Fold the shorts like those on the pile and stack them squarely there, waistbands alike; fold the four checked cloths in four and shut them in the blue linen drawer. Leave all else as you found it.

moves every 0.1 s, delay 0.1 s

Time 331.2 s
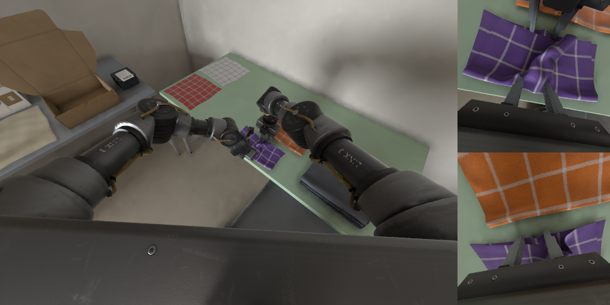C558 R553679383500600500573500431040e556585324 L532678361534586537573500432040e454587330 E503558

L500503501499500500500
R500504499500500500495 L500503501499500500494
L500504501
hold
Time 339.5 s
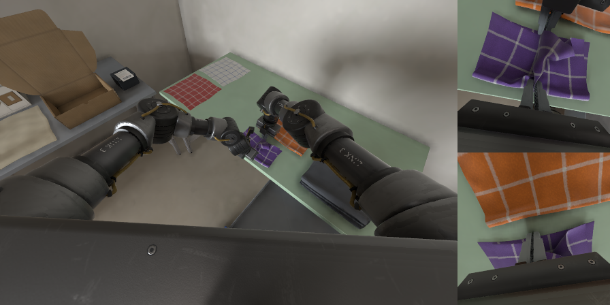C558 R553679383500600500573500431003e558584325 L532678361534587536573500432005e454587330 E503558

R501489499e509490504 L499490500
R499488499e509489503 L499489499
R500489499e510489504 L500489499
R500490500e510489503 L500490500
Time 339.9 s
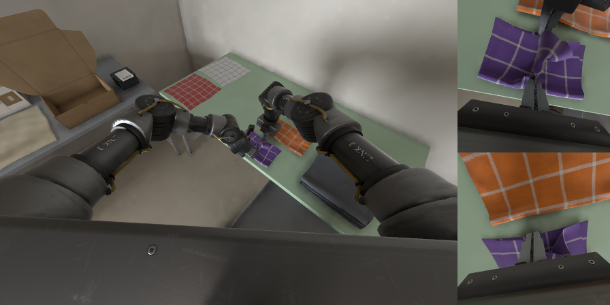C558 R553676383500600500573500431003e561580326 L532675361534587536573500432003e453585331 E503558

R500491500e508491503 L500492501
R500492500e506493502 L500493500
Re504496501
hold
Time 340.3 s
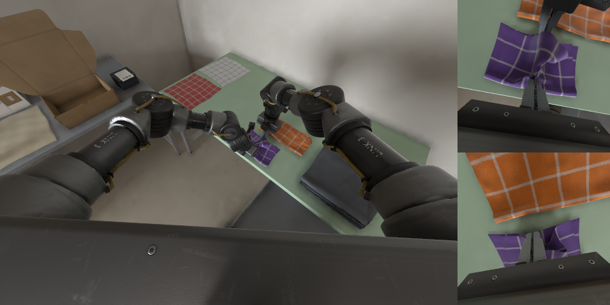C558 R553672382500600500573500431003e565575328 L532671361534587536573500432003e452582332 E503558

L500500500
hold
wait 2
R500502499 L500502500
R500505499e496506498 L500505500
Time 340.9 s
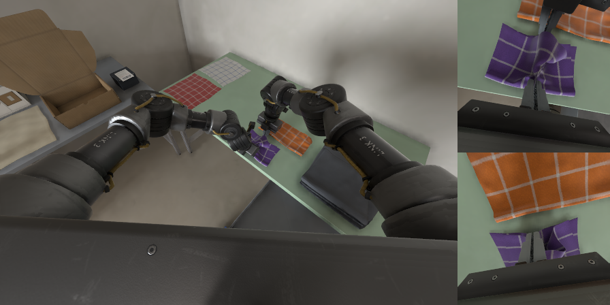C558 R553672382500600500573500431003e565575328 L532671361534587536573500432003e452582332 E503558

R500507500e493508496 L500507499
R500508500e490510496 L500508499
R500509500 L500509500
R500509500 L500509500
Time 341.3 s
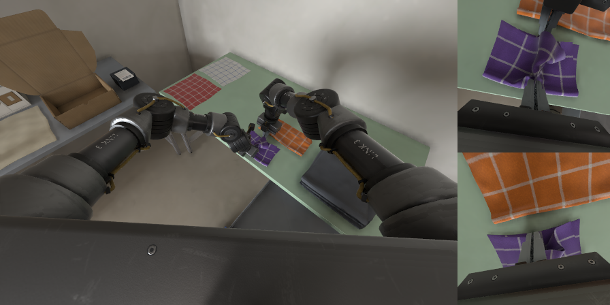C558 R553675382500600499573500431003e562579326 L532674361534587536573500432003e453584331 E503558

R500508500 L500508500
R500507500 L500506500
L500504500
hold
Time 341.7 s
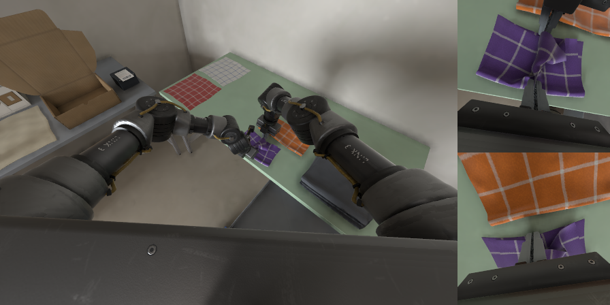C558 R553677382500600500573500431003e559582325 L532677361534587536573500432003e453586330 E503558

hold
hold
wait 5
L501500500500500500518
hold
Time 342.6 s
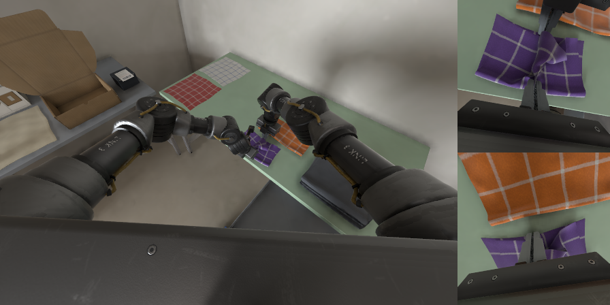C558 R553677383500600500573500431003e558582325 L532677361534587536573500432003e454586330 E503558

hold
hold
L500500500500500500509
hold
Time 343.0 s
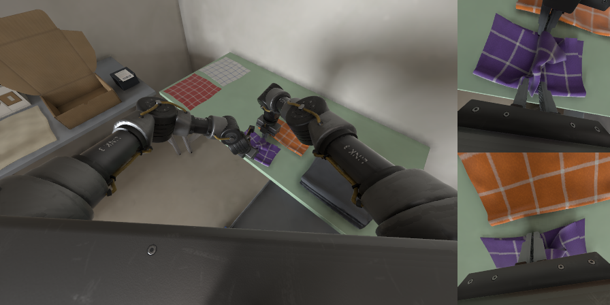C558 R553677383500600500573500431003e558582325 L533677361534587536573500432030e454586330 E503558

L499498500
L498494499
L496489497
L494484496
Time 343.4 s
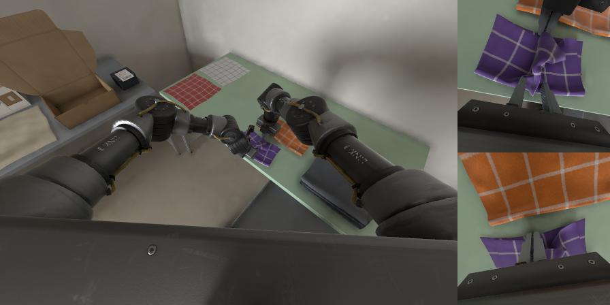C558 R553677383500600500573500431003e558582325 L532675360534587536573500432030e453585330 E503558

L493482496
L493482496
L493485497
L495491501500503499500
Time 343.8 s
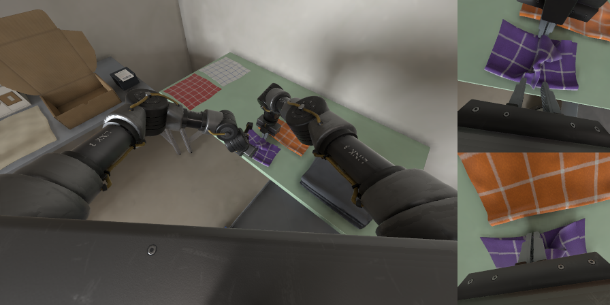C558 R553677383500600500573500431003e559582325 L529669359534587537573500432030e449581332 E503558

L497496504500506499500
L496499511500509499500
L496500516501510499495
L496501521501511499500
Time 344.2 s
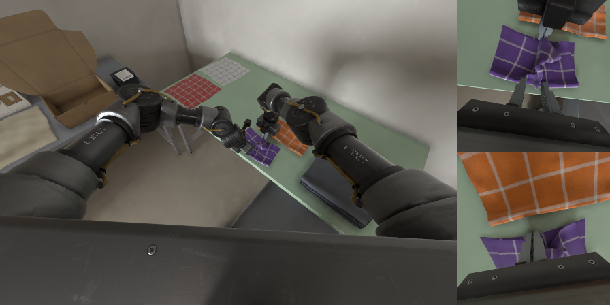C558 R553677383500600500573500431003e558582325 L528667361538586534567499426030e445579333 E503558

L497501523501511499500
L498500525501511499500
L499501524501511499494
L501501521501511499500
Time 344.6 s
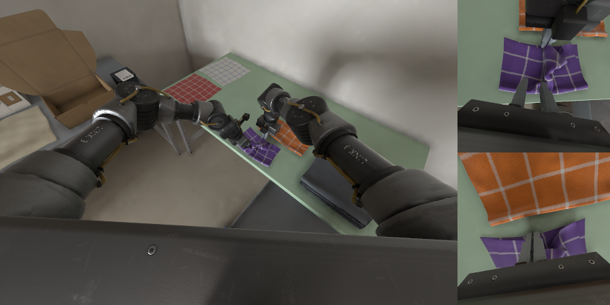C558 R553677383500600500573500431003e558582325 L527667370544585529555500417020e444578334 E503558

L503502519501510499500
L504505517501509499500
L505509516500509499500
L505513515500509499500
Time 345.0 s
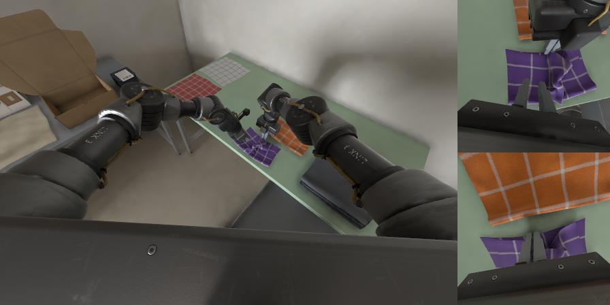C558 R553677383500600500573500431003e559582325 L528669378548584523543500410019e447578334 E503558

L507515515500509499493
L508517514501508500500
L508517513501508500500
L506511508
